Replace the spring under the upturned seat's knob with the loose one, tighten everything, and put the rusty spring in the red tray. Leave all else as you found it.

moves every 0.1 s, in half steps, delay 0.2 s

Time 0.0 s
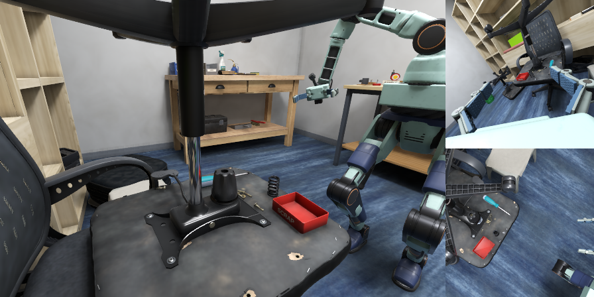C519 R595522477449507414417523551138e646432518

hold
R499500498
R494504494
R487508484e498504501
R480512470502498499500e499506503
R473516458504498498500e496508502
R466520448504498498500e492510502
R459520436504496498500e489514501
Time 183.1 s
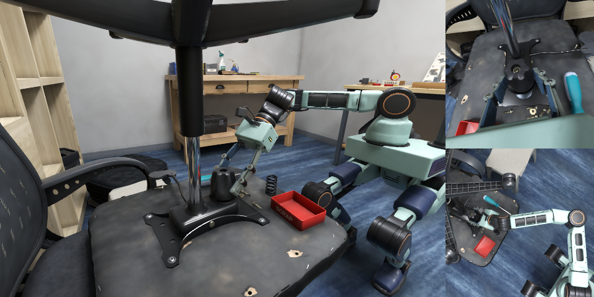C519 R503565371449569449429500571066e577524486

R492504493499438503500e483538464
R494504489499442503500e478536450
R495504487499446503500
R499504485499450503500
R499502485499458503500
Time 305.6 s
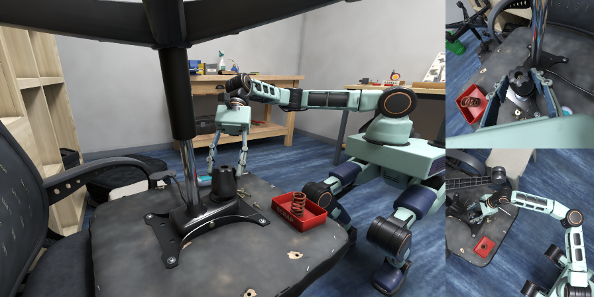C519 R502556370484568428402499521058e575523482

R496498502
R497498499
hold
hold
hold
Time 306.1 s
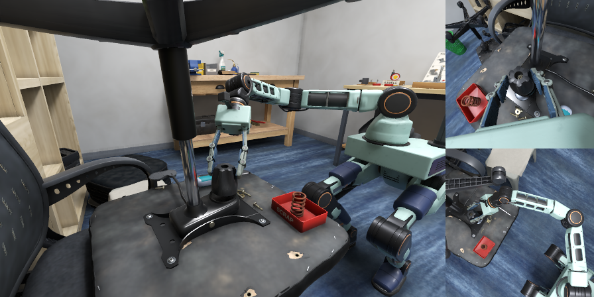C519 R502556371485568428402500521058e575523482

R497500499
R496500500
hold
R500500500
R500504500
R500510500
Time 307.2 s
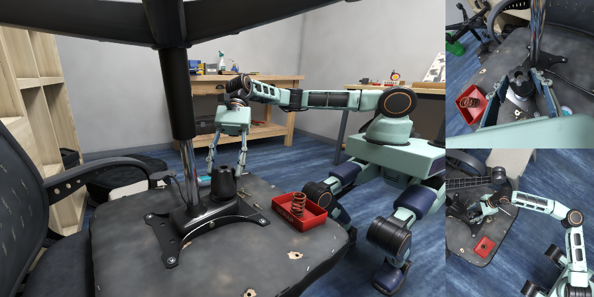C519 R502556370483567428402500522058e575524482

R497546499
R496546500507504501500
hold
R497544499507504501500
R497544499508504498500
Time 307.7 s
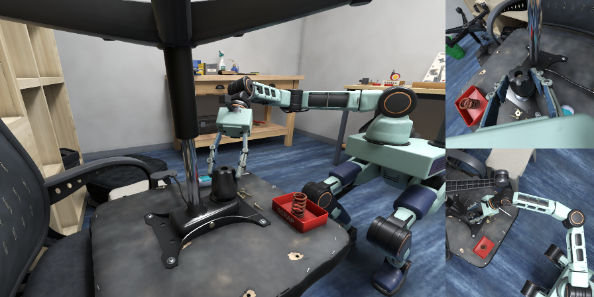C519 R502557370481566427403500525058e576525483

R497542499512504496500
R497542499510504497500
hold
hold
R497538499506510499500
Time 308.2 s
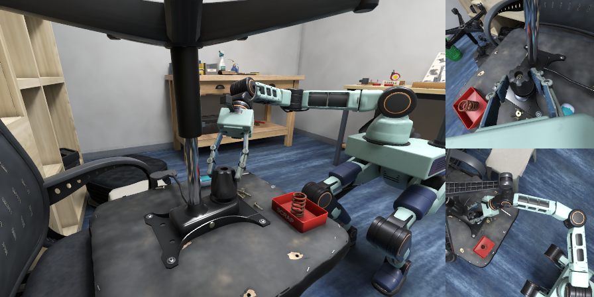C519 R502557371479566428404500528058e576524484

R499532498505518497500
R499528498505526497500
R499522498505534497500e504462507
R499516498505538497500
R499512498504538498500
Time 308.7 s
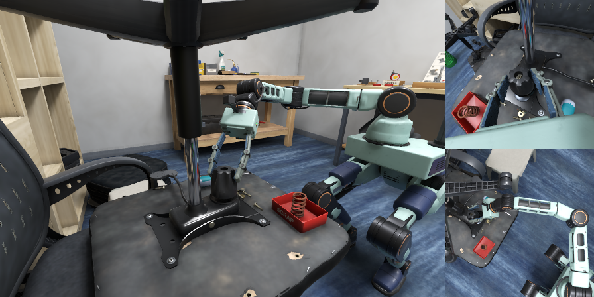C519 R502557370470566431408500539058e578521487

R499512498502538499500
R499512498502538499500
R499512498501538497500
R499512498501540497500
R499512498501538497500
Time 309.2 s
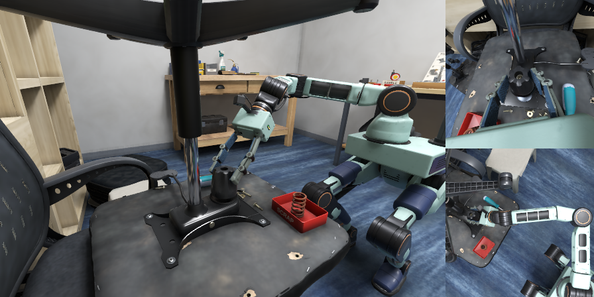C519 R503557370449567447428500569058e578508486

R497510499501538497500e482498457
R497510499501538497500
R497510499499540498500
R496510497500540500500
R496510497499538498500
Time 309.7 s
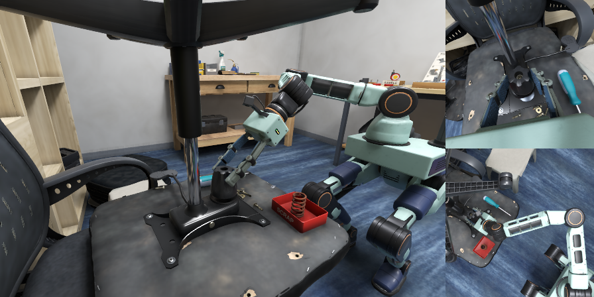C519 R503557369434568468456500590058e574505476

R496508497499538498500
R496508497498540501500e483504434
R496504497498540501500e485508433
R496500497497538499500
R497496499497530499500
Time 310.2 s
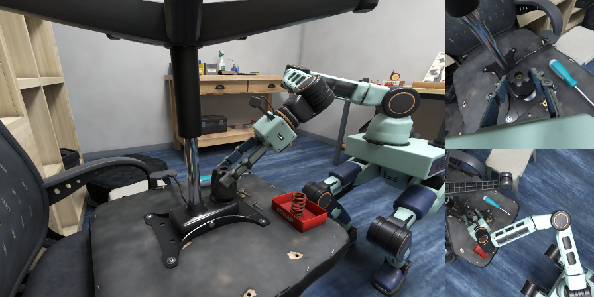C519 R503557369427568494491499600058e569502460

R497492499498522501500
hold
hold
R500498500500500500500
hold
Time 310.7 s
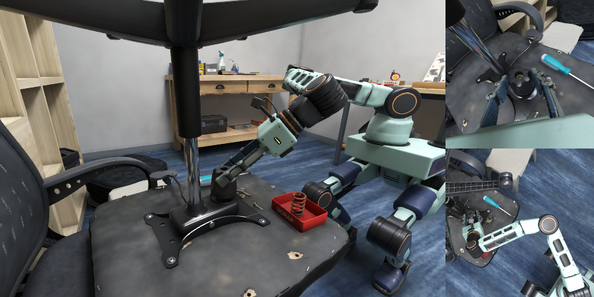C519 R503557369428569511514499599058e568502448

hold
hold
R500500500
hold
hold
hold
R500500500500500500519
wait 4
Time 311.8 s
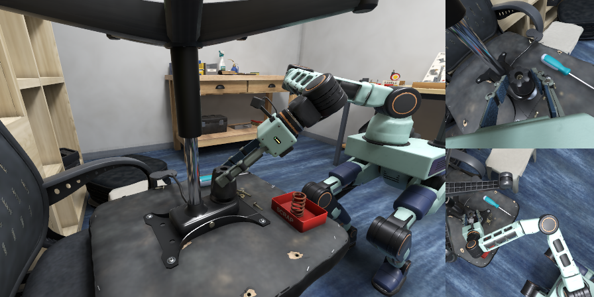C519 R503557369428569511514499599065e568502448

R501500502499490498500
R501500502499474494500
R499502503499460489500
R499506503501450486500
R499510503503444485500e514518578
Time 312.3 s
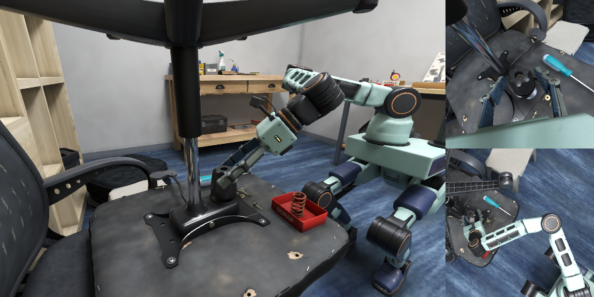C519 R503557369429570506508499600077e568502453

R499512503503438485500e515528576
R497514504503434489500e516532569
R497512504503430494500e515534558
R499514503501430497500e513540545
R497514504498430501500e509552534
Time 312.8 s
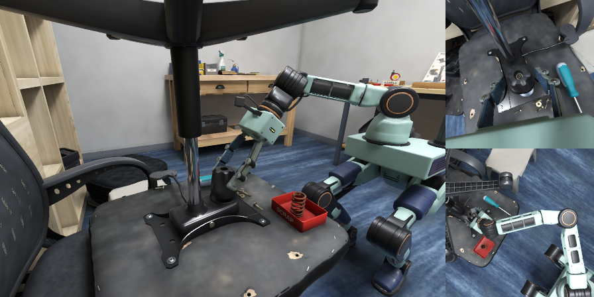C519 R503560369446579471452500588077e572507472

R496514502496430505500e504568520
R496512502492432506500
R496512502489436506500
R496506502487440505500
R498502501486446503500
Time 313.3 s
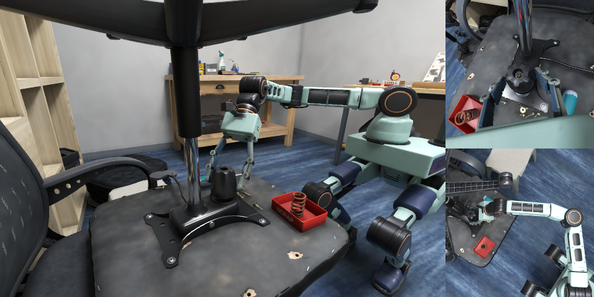C519 R502563370471578444411500546077e574521480

R498500501488454502500
R499500498492468502500
R499500498496486500500
hold
hold
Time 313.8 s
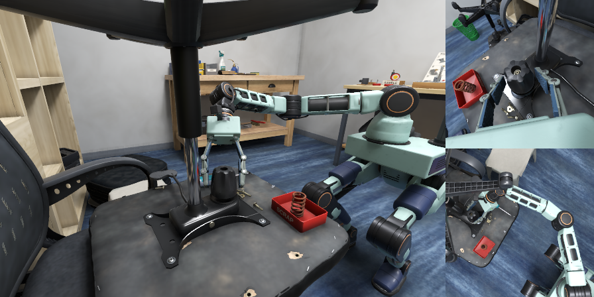C519 R502564370503569427400500496077e571531471

R500500500501500502500
R499500503
R497500504500500500460
R499500503500500500460
R500500500500500500460
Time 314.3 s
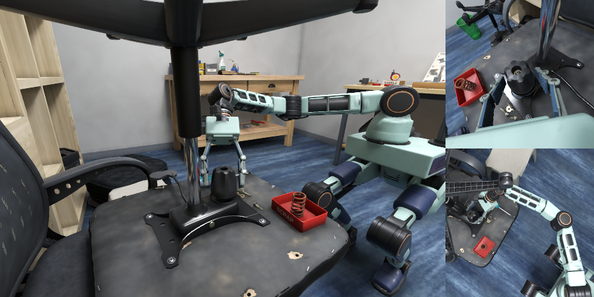C519 R502564371504568427400500494077e571531470

R498500501500500500460
R500500500500500500490
R499500498500500500490
R499500498500504500490
R500502500500516500500
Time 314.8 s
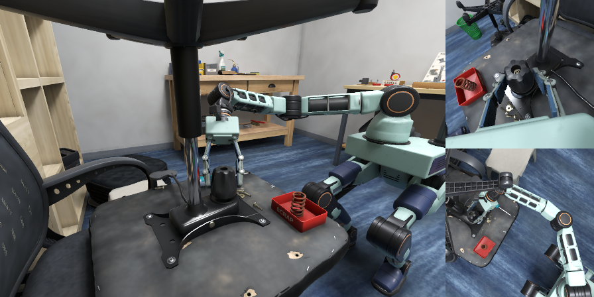C519 R501564371504568427400500494067e571531470

R500502500500530500500
R500502500500540500500
R502502499500548500500
R502502499500552500500e522476550
R502502499500554500500
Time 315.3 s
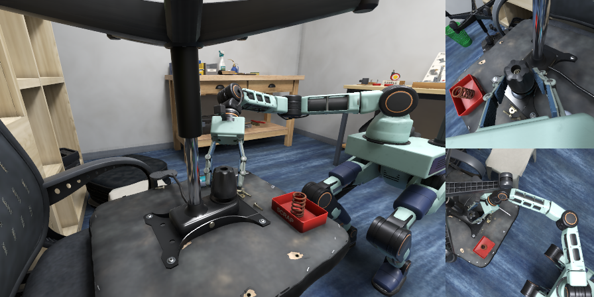C519 R502564371490568428401500513067e574531479

R504504498500558500500
R504504498500560500500e499458503
R504504495500560500500
R504504495500560500500
R502502495500560500500e472490442
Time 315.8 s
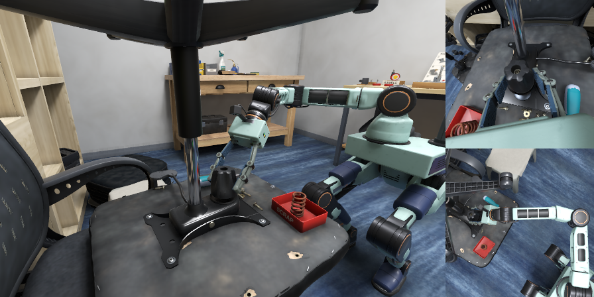C519 R503564370454568444423500563067e578520487

R502502495500560500500
R500500496500558500500
R500500496500556500500e470498409
R498500496500554500500
R498500496498550501500
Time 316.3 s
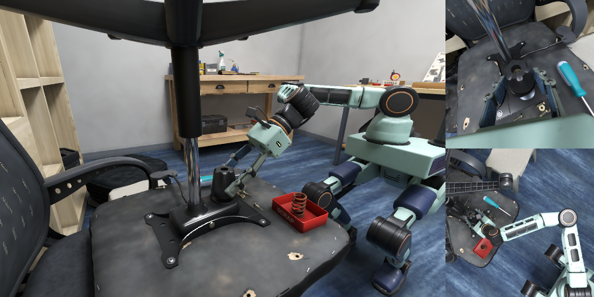C519 R504564369430568478469500595067e571516471

R496500497498542501500
R496498497498538501500
R497498499498522501500
R497498499498506501510
hold
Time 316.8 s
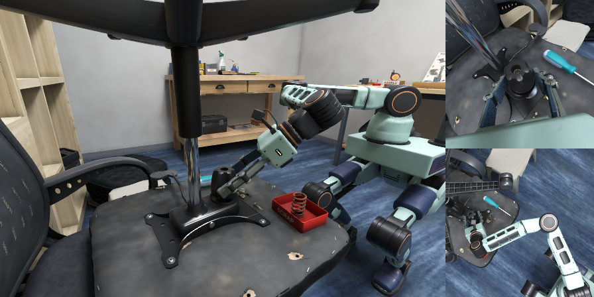C519 R504564368427568510512499599067e566515449

hold
hold
R503502501499498498500
R501502502500484496500
R499500503500466491500
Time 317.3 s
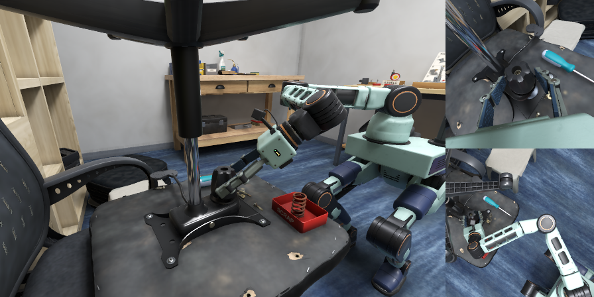C519 R503564368427568511515500599077e566515448

R500500504501454488500e512502578
R500500504502446487500
R500502504502440487500e520510580
R497500504503436489500
R497502504504432491500e522514563
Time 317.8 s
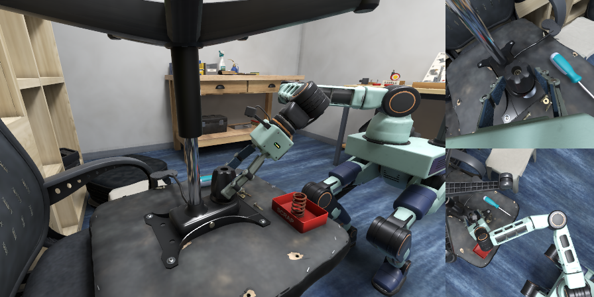C519 R504564369433573488482499598077e568515463

R497500504502430495500
R496500505499428498500e517528545
R497498504496430502500
R497498504496432505500e505546509
R495500503492432506500
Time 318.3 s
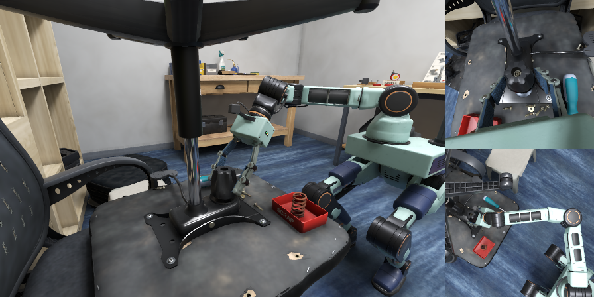C519 R503564370458578454426500568077e574520480

R497504499490438503500
R498500501488442504500
R498502501490448503500
R497502499492460502500
R499500498494478501500
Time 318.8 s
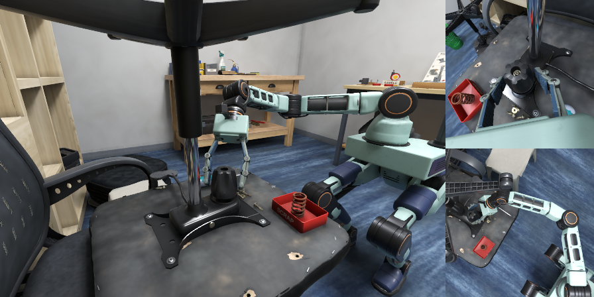C519 R502564370490571431401500514077e573531477

R500500500498492501500
R500500500
hold
hold
hold
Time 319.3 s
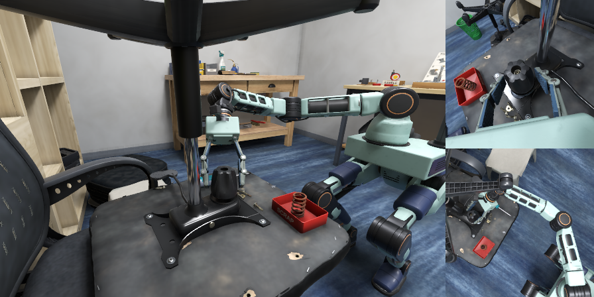C519 R502564370504568427400500494077e571533470

R500500500500500500460
R500500500500500500460
R500500500500500500460
R500500500500500500460
R498500501500500500490
R500500500500500500490
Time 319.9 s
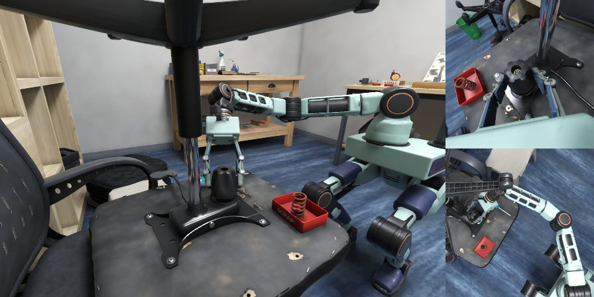C519 R502564371504568427400500494067e571532470

R500500500500508500490
R500502500500524500500
R500502500500536500500
R501502502500544500500
R503502501500548500500
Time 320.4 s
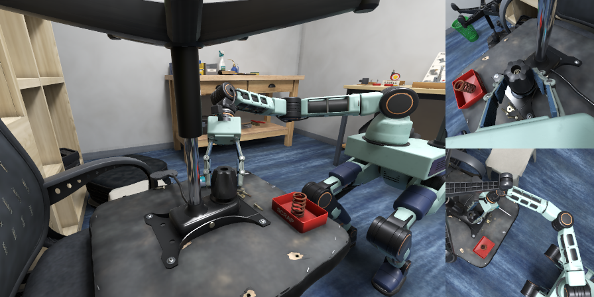C519 R502564371498568427400500502066e572533474

R502502499500552500500e518474543
R502504499500556500500e515468533
R504504498500560500500
R504504498500560500500
R504504495500560500500e483480473
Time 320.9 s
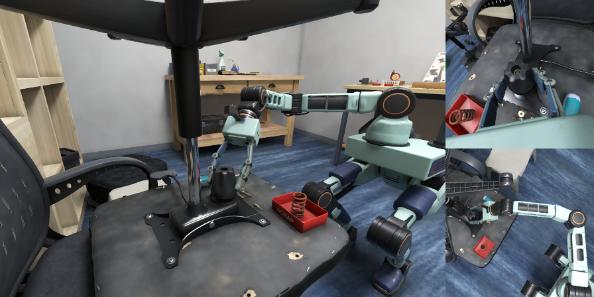C519 R503564370465568436412500548066e578528486

R504502495500560500500
R502502495500560500500e469496437
R500500496500560500500
R500500496500560500500
R498500496497556499500
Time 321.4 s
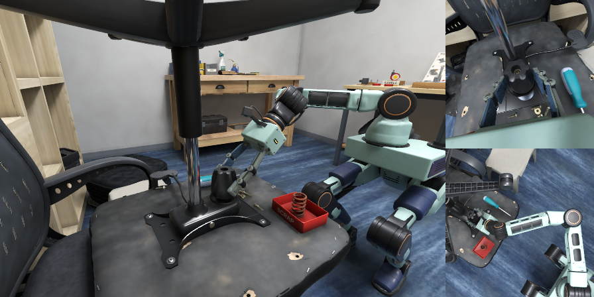C519 R504564369435568466453500588066e573521478

R498500496498552501500e479498414
R498500496498548501500
R498500496498540501500
R499498498498528501500
R497498499498514501500
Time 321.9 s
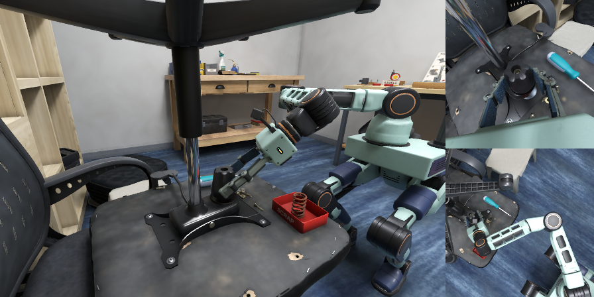C519 R504564368427568502502499600066e566519454

R497498499498504501511
hold
hold
hold
R501502502499492498500
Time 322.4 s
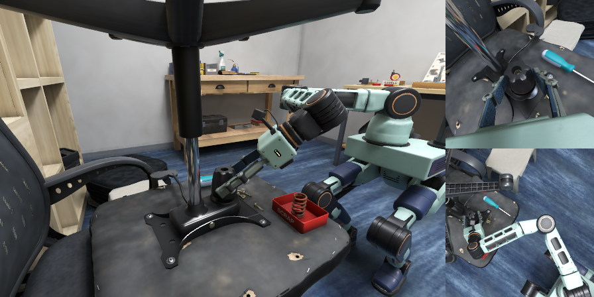C519 R504564368427568511515499599074e566518448

R502502504499474494500
R500500504502458490500e509508572
R500498504501450488500
R499502503501444488500
R497502504503438489500
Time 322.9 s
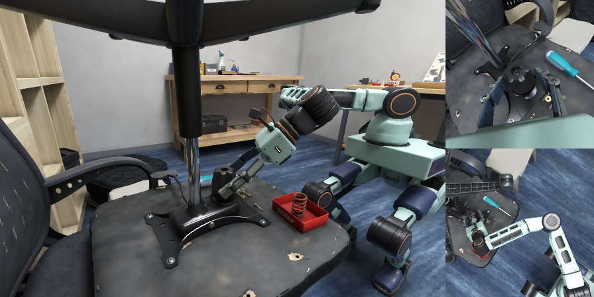C519 R504564369429571499497499600077e567519457

R498500505504434491500e522512572
R498500505503432494500
R497500504501428497500e520522551
R496500502498428501500
R495500503496430502500e511542517
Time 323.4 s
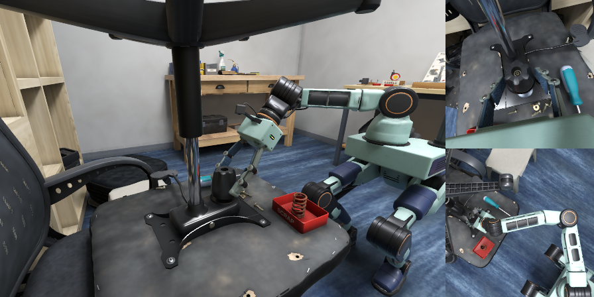C519 R503564369445577467448499585077e573521477

R496498505493432504500
R496504502493436504500
R498504501490440503500e488540465
R497500499490444503500
R497502499492452502500
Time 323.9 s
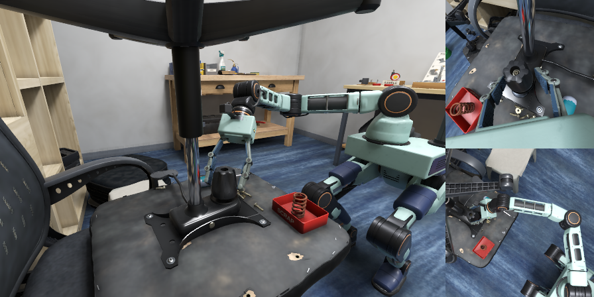C519 R502564370479574435405500531077e575531480

R499500498494466501500
hold
hold
hold
R498500501501500502460
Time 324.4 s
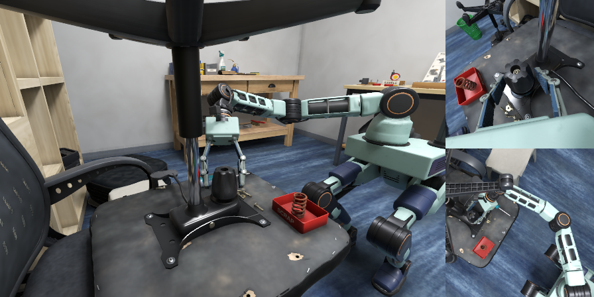C519 R502564370505568427400501494077e571534469

R498500501500500500460
R500500500500500500460
R500500500500500500460
R497500499500500500490
R497500499499502503490
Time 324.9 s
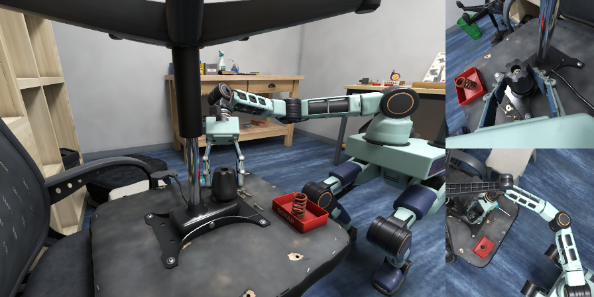C519 R502564371505568427400500494067e571534469

R499500498501510502490
R500502500501522502500
R502502499498536501500
R502502499498544501500
R502502499499550503500e524500553
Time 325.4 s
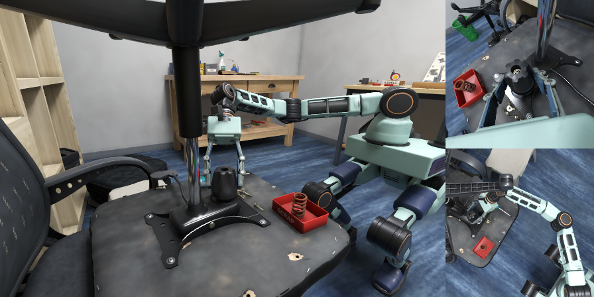C519 R502564371499569427400500502067e572535472

R502502499499554503500
R502502499499556503500e511474530
R503502496501558502500
R503504496501560502500e494478494
R503502496501560502500
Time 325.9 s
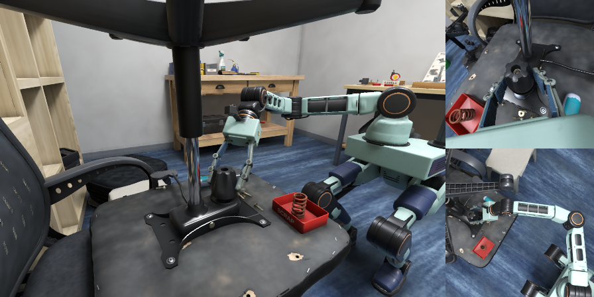C519 R503564370465568436412500548067e578532486

R502502495501560502500
R502502495501560502500e470490439
R500500496501560502500
R500500496500560500500
R498500496500554500500e475496414
